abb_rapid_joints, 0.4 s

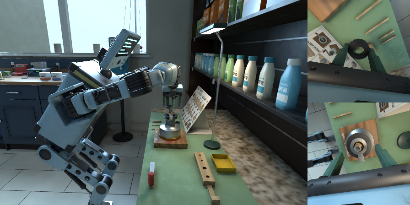R joints 148 19 -97 84 -62 78 -26, 550 -11 251, 0 28 -96, 100 -1 -1, 78. L joints 141 41 -99 96 101 -89 96, 556 214 169, 0 0 -100, -67 74 0, 49. Torso joints 258. Base. Camera 480 -1055 559, -3 96 -28, 100 4 1
T_ROB_R: MoveAbsJ [147.8,19.1,-96.9,84.0,-62.4,78.2,-26.0], vmax, fine, tool0;
T_ROB_R: g_MoveTo 77.7;
T_ROB_L: MoveAbsJ [140.9,40.6,-99.4,95.9,101.3,-89.2,96.4], vmax, fine, tool0;
T_ROB_L: g_MoveTo 48.7;
Set_torso [258.1];
Set_base [0.0,0.0,0.0];

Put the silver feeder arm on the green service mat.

T_ROB_R: MoveAbsJ [147.3,18.6,-97.0,83.8,-62.7,77.8,-25.9], vmax, fine, tool0;
T_ROB_L: MoveAbsJ [136.2,48.8,-102.5,97.0,96.0,-84.3,71.2], vmax, fine, tool0;
T_ROB_L: g_MoveTo 39.0;
Set_torso [260.7];
